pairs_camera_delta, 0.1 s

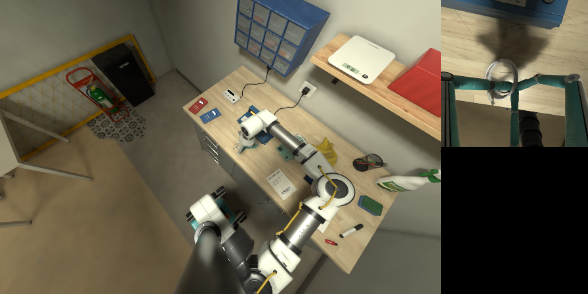R 146 11 906, 5 34 94, 39 86 -33, 1, tips 0 -9 167, 5 4 168, -4 3 167. Base. Camera 1777, 0 -38 -93

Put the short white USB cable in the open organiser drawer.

position x=+12 y=-5 z=-40 rotation rx=+3.0 ry=+6.6 rz=+8.5 grip=-1 thumb thumb_x=+0 thumb_y=+7 thumb_z=-3 index index_x=-9 index_y=-6 index_z=-5 middle middle_x=+7 middle_y=-5 middle_z=-5
